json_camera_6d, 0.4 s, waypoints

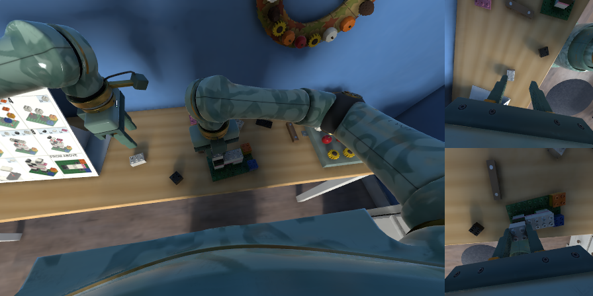R -18 12 474, 1 47 88, 96 -24 12, 30. L -236 -34 414, 0 47 88, 27 85 -45, 47. Base. Camera 530, 0 -47 -88
{"right": {"position": [-0.018, 0.012, 0.474], "rotation": [-0.270, -0.846, 0.459, 0.963, -0.244, 0.117], "gripper": 0.030}, "left": {"position": [-0.236, -0.034, 0.414], "rotation": [0.964, -0.237, 0.123, 0.266, 0.852, -0.451], "gripper": 0.047}, "base": [0.000, 0.000, 0.000]}

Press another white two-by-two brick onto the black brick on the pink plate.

{"right": {"position": [-0.018, 0.013, 0.476], "rotation": [-0.270, -0.847, 0.458, 0.963, -0.244, 0.117], "gripper": 0.000}, "left": {"position": [-0.235, -0.034, 0.414], "rotation": [0.965, -0.232, 0.120, 0.261, 0.858, -0.443], "gripper": 0.046}, "base": [0.000, 0.000, 0.000]}
